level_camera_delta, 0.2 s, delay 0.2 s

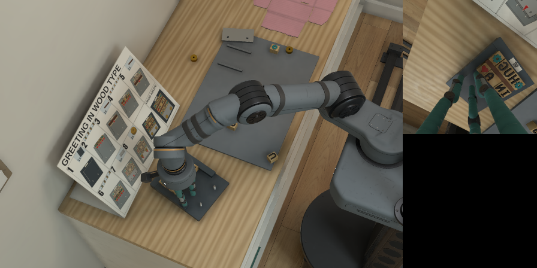R -149 1603 642, 5 100 -5, -79 7 61, 31. Base. Camera 1644, -6 88 47, 100 6 0

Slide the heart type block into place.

R503500497500500500499 B500500500
